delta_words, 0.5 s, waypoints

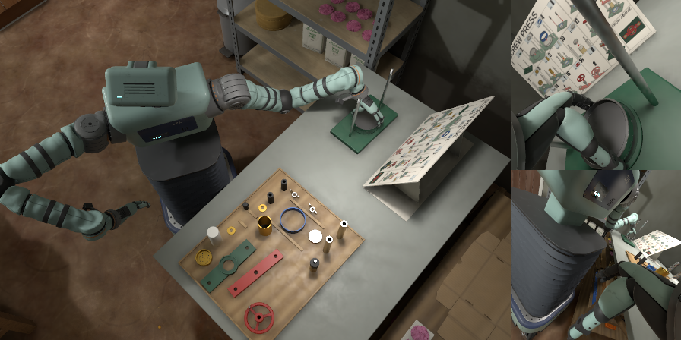R -503 1380 545, -7 96 26, 86 -7 51, 81, tips 13 -10 103, 18 89 104, 3 90 105. L 340 1404 911, 0 100 0, -85 0 52, 81, tips 13 14 102, 17 -93 102, 3 -92 105. Base. Camera 1447, -5 89 45, 100 6 0

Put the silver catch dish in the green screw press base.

R right 0 tipaway 0 L left 2 down 7 near 1 tipaway 0 close 2t498485503i499512503m501513501 B500500500
